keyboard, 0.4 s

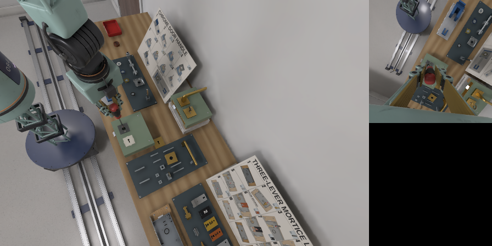R -196 661 334, 1 100 2, 66 -2 75, 31. Base. Camera 891, 13 91 40, 99 -14 0

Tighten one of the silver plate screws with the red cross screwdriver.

> a1 r6 q3 x31
